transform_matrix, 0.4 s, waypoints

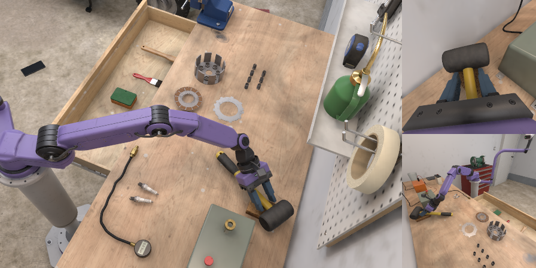R 645 -385 216, 18 -76 -63, -98 -21 -2, 42. Camera 223 -614 1260, 27 43 -86, 91 -40 9
matrix: 0.111 -0.978 0.176 0.645 -0.616 -0.206 -0.760 -0.385 0.780 -0.024 -0.625 0.216; gripper: 0.042

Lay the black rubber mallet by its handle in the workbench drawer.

matrix: 0.114 -0.980 0.164 0.635 -0.584 -0.199 -0.787 -0.341 0.804 -0.006 -0.595 0.265; gripper: 0.060
